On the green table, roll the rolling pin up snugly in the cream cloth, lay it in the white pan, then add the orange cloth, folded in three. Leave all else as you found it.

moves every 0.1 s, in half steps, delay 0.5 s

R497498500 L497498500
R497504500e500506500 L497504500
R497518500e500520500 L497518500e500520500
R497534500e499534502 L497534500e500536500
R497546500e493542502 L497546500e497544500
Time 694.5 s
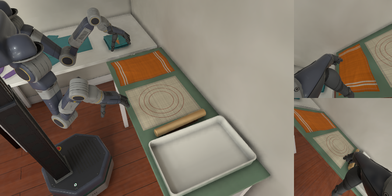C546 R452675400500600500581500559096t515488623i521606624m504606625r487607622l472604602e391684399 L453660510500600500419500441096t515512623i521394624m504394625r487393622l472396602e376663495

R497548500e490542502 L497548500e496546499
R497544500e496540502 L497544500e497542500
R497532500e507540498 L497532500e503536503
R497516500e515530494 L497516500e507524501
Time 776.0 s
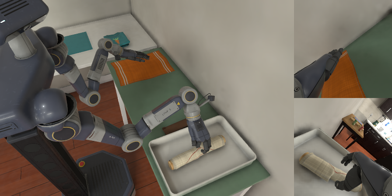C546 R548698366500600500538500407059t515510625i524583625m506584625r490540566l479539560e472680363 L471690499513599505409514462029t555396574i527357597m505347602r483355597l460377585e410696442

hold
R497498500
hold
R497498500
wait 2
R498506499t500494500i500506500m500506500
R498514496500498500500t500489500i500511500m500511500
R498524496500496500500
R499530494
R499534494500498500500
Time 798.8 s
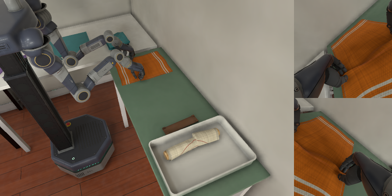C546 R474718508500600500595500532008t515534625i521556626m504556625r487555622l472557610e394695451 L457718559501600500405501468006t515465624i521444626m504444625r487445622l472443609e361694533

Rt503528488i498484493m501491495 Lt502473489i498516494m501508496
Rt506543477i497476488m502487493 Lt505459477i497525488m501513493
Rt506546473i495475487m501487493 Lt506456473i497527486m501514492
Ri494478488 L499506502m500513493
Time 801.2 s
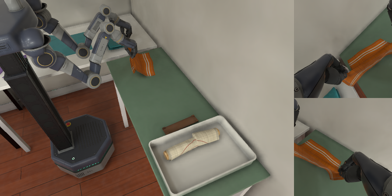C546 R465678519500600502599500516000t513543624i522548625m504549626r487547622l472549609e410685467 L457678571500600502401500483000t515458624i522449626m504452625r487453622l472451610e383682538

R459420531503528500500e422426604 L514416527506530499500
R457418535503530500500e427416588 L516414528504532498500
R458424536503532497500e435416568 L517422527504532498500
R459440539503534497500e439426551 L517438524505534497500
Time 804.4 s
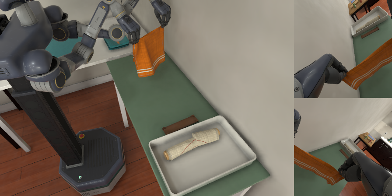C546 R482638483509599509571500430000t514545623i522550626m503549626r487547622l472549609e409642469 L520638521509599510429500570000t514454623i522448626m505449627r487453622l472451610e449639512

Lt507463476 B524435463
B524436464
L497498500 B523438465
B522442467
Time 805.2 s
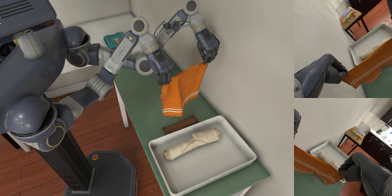C546 R515638400511599507554500416000t514545623i522550626m503549626r487547622l472549609e441642403 L561638428511599508447500585000t514453622i522448626m505449628r487453622l472451610e490639436

B514463479
B513469482
B511475485
B508481489
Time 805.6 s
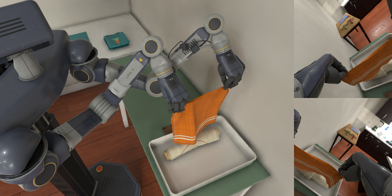C546 R524638364512599506545500411000t514545623i522550626m503549626r487547622l472549609e450642373 L571638388512599507455499589000t514453622i522448626m504449628r487453622l472451610e502639401

B505487493
B503493496
hold
hold
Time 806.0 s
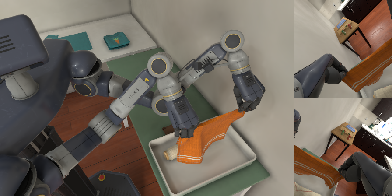C546 R527638340512599505540500408000t514545623i522550626m503550627r487547622l472549609e455642353 L576637361512599506461499592000t514453622i522448626m505449628r487453622l472451610e509639377

hold
hold
hold
hold
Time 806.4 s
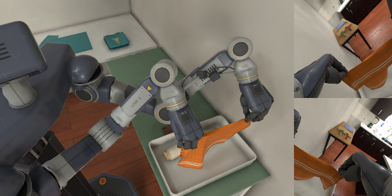C546 R528638332512599505538500407000t514545623i522550626m503549626r487547622l472549609e456642345 L577638352512599506463499593000t514453622i522448626m505449628r487453622l472451610e511639368

hold
hold
hold
R497498497 L497498497
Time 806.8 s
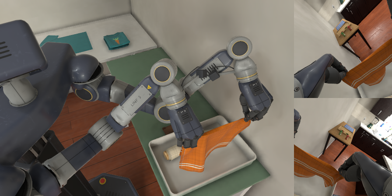C546 R528638333512599505538500407000t514545623i522550626m503549626r487547622l472549609e456642345 L577638353512599505463500593000t514453622i522448626m505449628r487453622l472451610e511639368

L497498497e505504519
Le507510539
Le510508549
Le508506550
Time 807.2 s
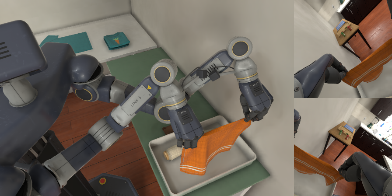C546 R528638333512599505538500407000t514545623i522550626m503549626r487547622l472549609e456642345 L577638353512599505463500593000t514453622i522448626m505449628r487453622l472451610e511639368

Le505504548
Le505500548
Le504496552
Le504492549
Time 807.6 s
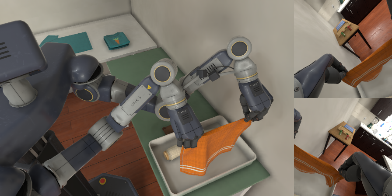C546 R528638333512599505538500407000t514545623i522551626m503549626r487547622l472549609e456642345 L577637353513599506463499593000t514453622i522448626m505449628r487453622l472451610e511640372

Le502490548
R497502497 L498500499e501488547
R498510493 L498508496e498496534
R496520489e489512504 L499520492e496508517
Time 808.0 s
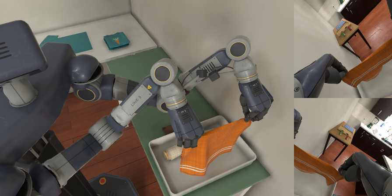C546 R528638333512599505538500407000t514545623i522551626m503549626r487547622l472549609e456642345 L577638353513599506463499593000t514453622i522448626m505449628r487453622l472451610e512641382

R495532483501502498500e480516509 L501534486
R498542480e477522507 L502544481
R500548477e478522505 L503548480
R500548477e477518507 L504550483
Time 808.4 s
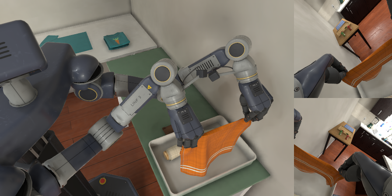C546 R528638333512599505538500407000t514545623i522551626m503549626r487547622l472549609e456642345 L577638353513599506463499593000t514453622i522448626m505449628r487453622l472451610e513639393

R497550487e477518507 L501550493
R493548502e478522502 L496548505
R487550520e477528500 L491550524
R481554536e472530500 L484552539
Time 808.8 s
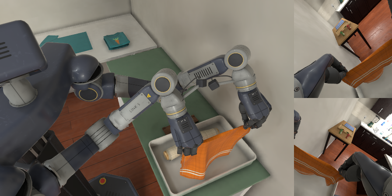C546 R528646330513599505537500407000t514545623i522551626m503549626r487547622l472549609e452645346 L578646350512599505463500593000t514453622i522448626m505449628r487453622l472451610e512643395

R478558546 L481556549
R476558550 L477558554
R474558551 L477558554
R476558550 L479558555
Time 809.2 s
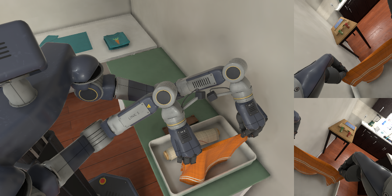C546 R528657330513599505537500407000t514545623i522551626m503549626r487547622l472549609e447649348 L578657349512599505463500593000t514453622i522448626m505449628r487453622l472451610e509651395

R476560550 L479558555
R476558550 L479556552
R479554542500500500500 L482552545498502499500
R485550529498500499500e486510499 L488548531497502497500
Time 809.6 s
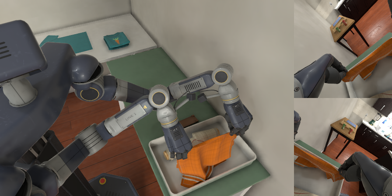C546 R524669341513599505537500407000t514545623i522551626m503549626r487547622l472549609e440656348 L573669360513599505463500593000t514453622i522448626m505449628r487453622l472451610e503662401

R496542499493502497500 L497540503493500497500
R505532471488502496500 L510530475489502494500
R514526450484502495500 L518526453485502493500
R519528438482502493500 L522526441482502493500
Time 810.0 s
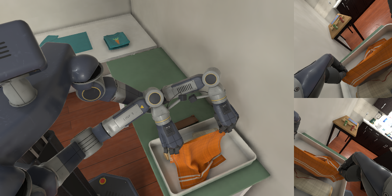C546 R519682352513599505537500407000t514545623i522551626m503549626r487547622l472549609e435660347 L569682372513599505463500593000t514453622i522448626m505449628r487453622l472451610e494671406

R517534437482502493500 L522532441481502492500
R515540443481504492500 L520540447481502492500
R514548450481504492500 L516548454482502491500
R512556456479504494500 L515552458480502489500
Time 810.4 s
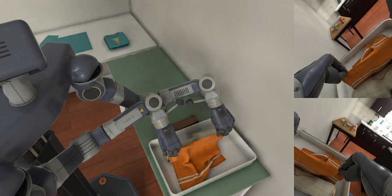C546 R520690351516599498536492407000t514545623i522551626m503549626r487547622l472549609e433664345 L570690370516599498464508593000t514453622i522448626m505449628r487453622l472451610e489677406

R510558462481502492500 L514556467481502492500
R505556468482502493500 L510556475482502493500
R501550480487502494500 L504546485485502493500
R499540489488502496500e508502493 L501536493488502493500
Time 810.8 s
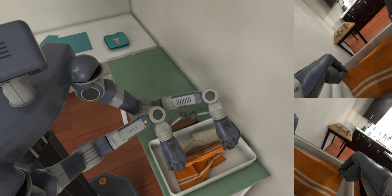C546 R525698338521596484533477408000t514545623i522551626m503549626r487547622l472549609e434671340 L575698358520597484467522592000t514453622i522448626m505449627r487453622l472451610e488680400

R498528493493502497500 L501526498491500495500
R497516495496502499500 L500516500
R497508495 L500506500497500497500
hold
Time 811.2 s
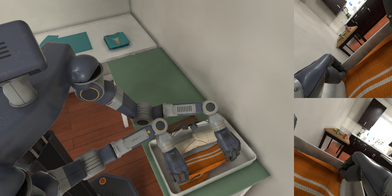C546 R528710331526592471530464412000t514545623i522551626m503549626r487547622l472549609e436676334 L577710351525592471470536589000t514453622i522448626m505449627r487453622l472451610e485683397

R495502496500500500500 L500500500
R495502496
hold
hold
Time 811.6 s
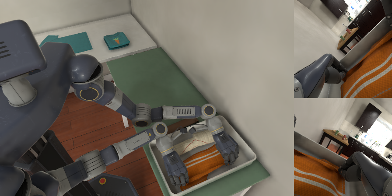C546 R528715331527590466528458414000t514545623i522551626m503549626r487547622l472549609e437676333 L577715350527590466472541587000t514453622i522449626m505449627r487453622l472451610e484684395

R497500495t507539476 L500496500t507464477i496527486
R497498495t505530483i497480490m502491494r500503500l500503501 L500494500t506472484i497521490m500511493r500497500l500497500
Rt502508495i499496497m501504498r500512501l499509501 L500494500t503494496i499504497m499497497r500492500l500492500
Rt501487501i500511500m501516501r500515500l499515501 Lt502515502i500490499m500487500r499484500l500483500
R495500496t500482501i499514499m500516500l500516500 L500496500t502519502i499485500m502487498r500487500
R495496496t501480502i498513499m501513499r500509499l502507499 L500494500t503521503i498486499m501488500r501491500
